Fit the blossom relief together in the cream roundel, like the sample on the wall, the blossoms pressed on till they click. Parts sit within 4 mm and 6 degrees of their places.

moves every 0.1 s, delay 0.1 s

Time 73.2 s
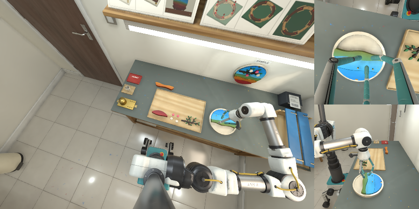C569 R627719298500600501419499559036t500475699i521512699m479512699e641652209

R439497544500470500500m499500500
R439498544500470500500
R439498543500470500500
R439498544500470500500
R439499544500469500500
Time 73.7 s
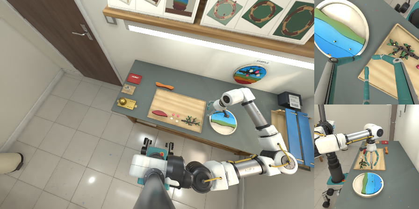C569 R602717317501600500402501518039t500474699i522513700m478513699e639648240

R439499544501469500500e477495563
R439499544501470500500e473495562
R439498544501470500500e469495561
R439498544500470500500e466496559
R439499544500470500500
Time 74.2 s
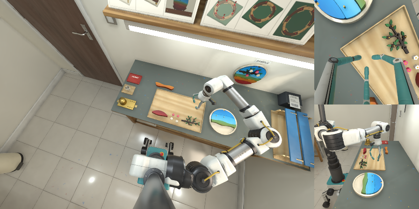C569 R581718334501600500402501481039t500474699i522513700m478513699e631646261

R439499544500470500500
R439499544501470501500
R439499544501470501500
R439499544501470501500
R438499544501470500500
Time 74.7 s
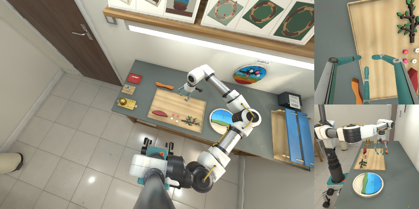C569 R558718352500600500418500442039t500474699i522513700m478513699e615646284

R438499544501470500500
R439499544501470500500
R440500543501470500500
R443503541501472500500
R448507537501474500500
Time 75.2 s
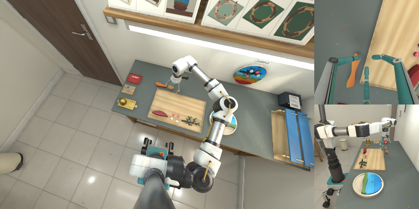C569 R535718370500600499449499414039t500474699i522513700m478513699e591646301

R459511529501480500500
R471513520501485500500
R483512511
R491509505502496500500
R496506502
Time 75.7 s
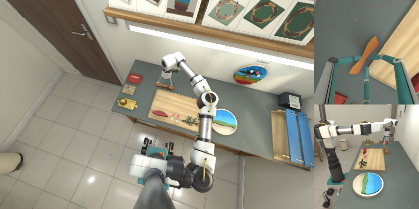C569 R521722382500600499474499404039t500474699i522513700m478513699e572649309

hold
hold
hold
hold
hold
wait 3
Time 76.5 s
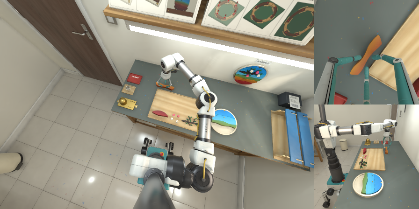C569 R520724383500600500475500403039t500474699i522513700m478513699e571650309

R499499498
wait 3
R500504499
R500509499
R500513498
R499513499t500502500i497499500m502499500
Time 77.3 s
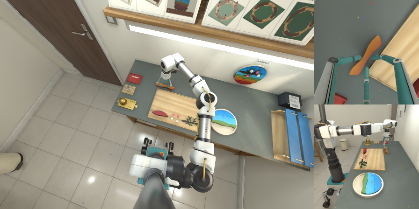C569 R520725382500600500475500403039t500474699i522513700m478513699e572651309

R499509499t500508500i493496500m507496500
R499505499t500503500i498499500m502499500
R499502499t500505499i494496498m506496498
Ri495497498m505497498
Rt500505499i494496499m506497499
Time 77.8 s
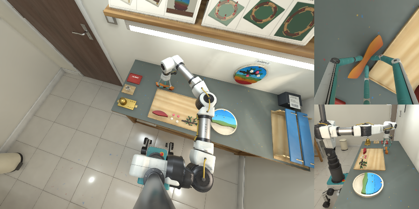C569 R520729382500600500475500403029t500479699i517510699m482510699e572653309

hold
Ri497497499m503497499
hold
hold
R500488498
R502477496
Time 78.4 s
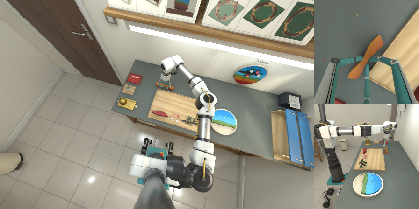C569 R520729382500600500475500403021t500480699i512509698m488509698e572652309

R511464489
R523458479
R540462466
R554471454499499500500
R563483447e575492463
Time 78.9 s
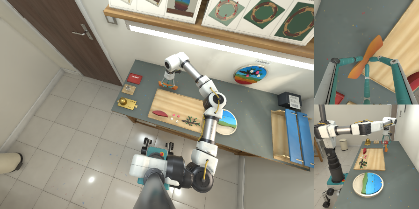C569 R528716375500600501475501403021t500480699i512509698m488509698e581647306

R567491443e575495456
R567496442
R567498441
R567499441499499500500
R567499442
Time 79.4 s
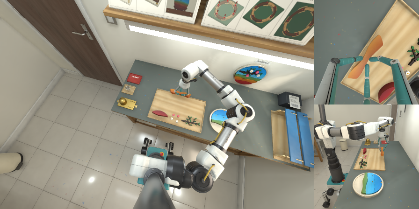C569 R556714351500600501476501403021t500480699i512509698m488509698e615644283

R567499442
R567499442
R567499442
R567499442e539504422
R567499442499499499500
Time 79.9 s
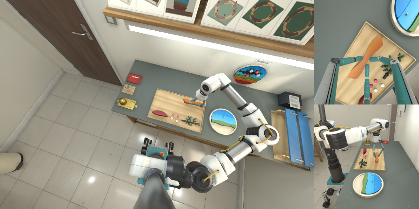C569 R580714330500600501476501403021t500480699i512509698m488509698e631646261

R567498442
R567498443
R567498443
R567499443
R567500443
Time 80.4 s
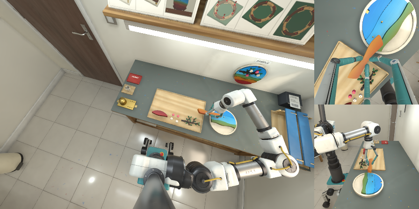C569 R607713308500600501477501403021t500480699i512509698m488509698e641649229

R564504445500499500500
R558507450
R546511460
R532514471
R518513483499500499500
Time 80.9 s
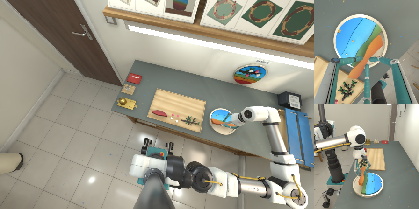C569 R631717287499600501478501402021t500480699i512509698m488509698e639652198

R509510491
R503506497
hold
R499500499
hold
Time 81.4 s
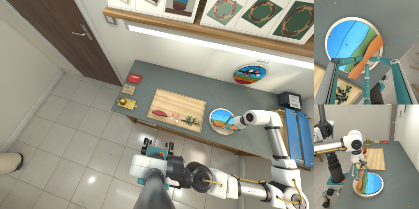C569 R634720285500600500478500402021t500480699i512509698m488509698e639652196

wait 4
R499498499501500500500
R499499499502499500500
R499499498503499500500
R498500498503499500500
R498502498
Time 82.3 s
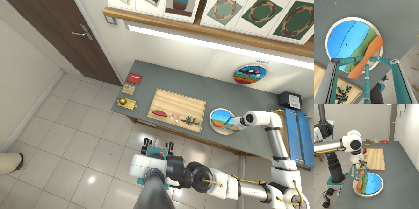C569 R634720285500600502479502402021t500480699i512509698m488509698e639652195

R498506499
R499510500
R500513501
R500510501
R499506500m501498500
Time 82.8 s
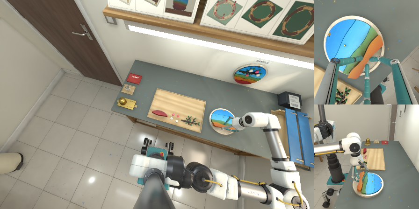C569 R634724285500600503479503402021t500480699i512509698m488509698e639652193

Rt500503499i501499500m499499500
Rt500499500i506501501m495501501
R499498500t500497500i508503501m492503501
Rt500497500i508503501m492503501
Rt500498500
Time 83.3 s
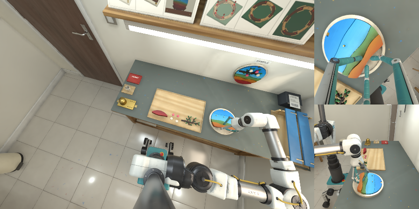C569 R634725285500600503479503402033t500477699i520512699m480512699e639652194

Rm499500500
Ri500500501
hold
Ri499500500
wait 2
R498493499t500494500i505503500m495503500
R497487499t500488500i510505500m490506500
R490480501500499499500i510505500
R480477504499496499500
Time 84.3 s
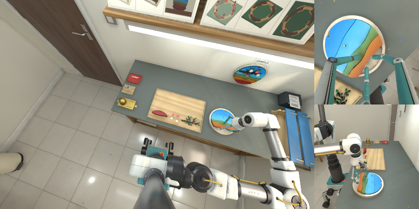C569 R634723285500600503479503402053t500467699i528516700m472516699e639652194

R463478509498492500500i502501500
R447482513498489500500
R434488516499486500500
R426493517499485500500
R423496518499484500500e505496551
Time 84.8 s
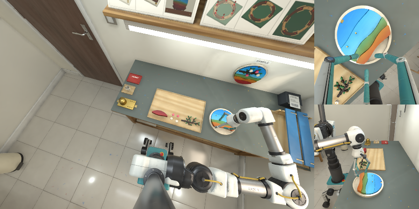C569 R619717289500600502489502401059t500464699i531518700m469518699e640652202

R421498518499484500500e502493557
R421498519499484500500e499491562
R421498518500484500500e494491567
R422499518500483501500e489493570
R422499518500483501500e485492571
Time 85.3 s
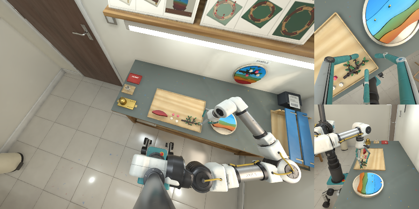C569 R589716298501600501511501401059t500464699i531518700m469518699e641649226

R422499518500483501500
R421499518500484500500
R421499518500484500500
R421499518500484500500
R422499518500483501500e455495570
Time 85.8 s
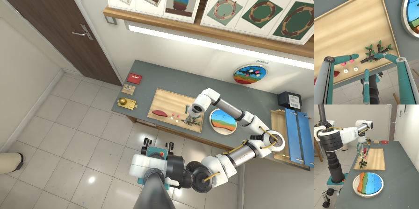C569 R559716305501600501534500406059t500464699i531518700m469518699e633646258

R422499518500483501500
R422499518500483501500
R422500518500484501500
R426503517500485501500
R434506515500487501500
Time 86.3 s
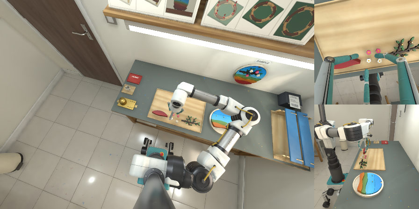C569 R529716313500600500554500416059t500464699i531518700m469518699e612644286

R448509512500489501500e459503529
R463510508501492501500e471504519
R478509504
R489508501501498500500
hold
